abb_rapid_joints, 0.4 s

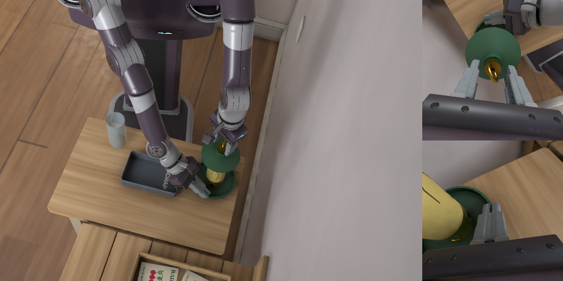R joints -35 89 28 30 124 25 35, 518 233 28, 36 68 -63, 88 -47 0, 2. L joints 11 26 32 89 0 33 120, 459 264 245, 1 0 -100, -76 -65 -1, 43. Torso joints 775. Base. Camera 1085 134 1338, -50 7 -86, -4 99 11
T_ROB_R: MoveAbsJ [-35.5,88.8,27.8,30.4,124.3,24.8,35.2], vmax, fine, tool0;
T_ROB_R: g_MoveTo 1.9;
T_ROB_L: MoveAbsJ [10.5,26.0,31.6,88.7,-0.1,32.9,120.5], vmax, fine, tool0;
T_ROB_L: g_MoveTo 43.2;
Set_torso [774.7];
Set_base [0.0,0.0,0.0];

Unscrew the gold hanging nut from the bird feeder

T_ROB_R: MoveAbsJ [-35.5,88.8,27.8,30.4,124.4,24.7,35.1], vmax, fine, tool0;
T_ROB_R: g_MoveTo 0.0;
T_ROB_L: MoveAbsJ [10.7,26.0,31.5,88.8,0.4,32.9,64.9], vmax, fine, tool0;
Set_base [0.2,0.0,0.0];
